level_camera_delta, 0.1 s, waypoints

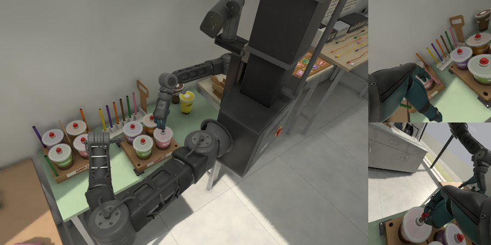R -49 953 836, -2 100 -5, -28 -5 -96, 4, tips 15 35 124, 24 56 126, 6 53 125, -10 43 56. L -296 929 657, 0 100 0, 48 0 -88, 89, tips 14 5 124, 24 -98 126, 6 -99 125, -10 -40 66. Base. Camera 1151, 4 74 67, 100 -6 0

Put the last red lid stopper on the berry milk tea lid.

R499509501500500500496t502507498i498493497m501499499r500500500 L500500500500499500501t500500500m500500500r500499499 B500500500
